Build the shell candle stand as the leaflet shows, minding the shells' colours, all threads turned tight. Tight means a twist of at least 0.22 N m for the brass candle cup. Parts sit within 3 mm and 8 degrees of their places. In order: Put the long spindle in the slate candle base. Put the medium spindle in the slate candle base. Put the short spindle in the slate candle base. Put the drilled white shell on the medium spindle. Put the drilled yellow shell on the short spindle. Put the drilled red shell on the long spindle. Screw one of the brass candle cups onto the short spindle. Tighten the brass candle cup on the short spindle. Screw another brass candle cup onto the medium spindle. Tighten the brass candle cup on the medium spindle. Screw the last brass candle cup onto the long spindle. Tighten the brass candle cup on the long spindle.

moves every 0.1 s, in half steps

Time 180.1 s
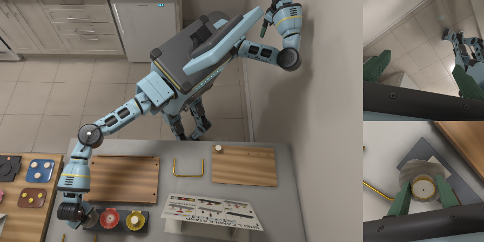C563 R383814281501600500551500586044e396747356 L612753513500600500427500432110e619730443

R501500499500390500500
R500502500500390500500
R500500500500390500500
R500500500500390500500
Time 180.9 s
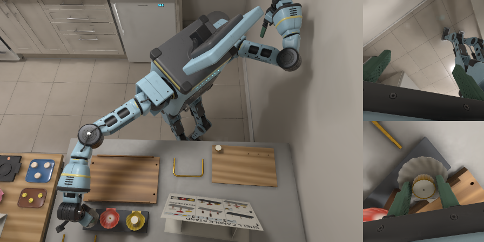C563 R383815281501600500416501554044e396748356 L612753513500600500427500432110e619730443

R500500500500390500500
R500500500500392500500e499506501
R500500500500392500500
R501500499499392499500
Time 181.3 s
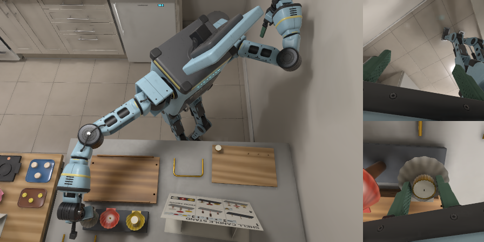C563 R383815281501600499406501467044e396749356 L612753513500600500427500432110e618730443

R500500500500390500500
R499500501500390500500
R500500500500390500500e500504500
R500500500500390500500
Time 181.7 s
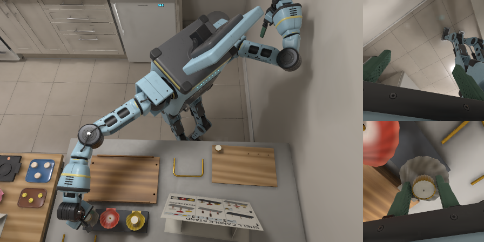C563 R383815281501600499459500409044e396749356 L612753513500600500427500432110e618730443

R500500500500390500500
R500500500500392500500
R500500500500390500500e500504497
R500500500500390500500
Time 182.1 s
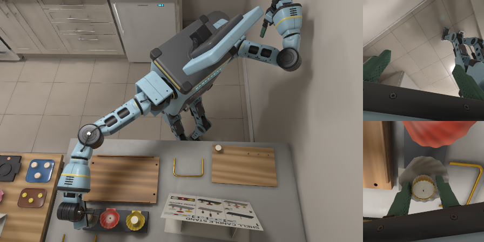C563 R383815281501600500537499407044e396749356 L612753513500600500427500432110e619730443

R500500500500390500500
R500500500500390500500
R500500500500398500500e500504500
R500500500501436501500
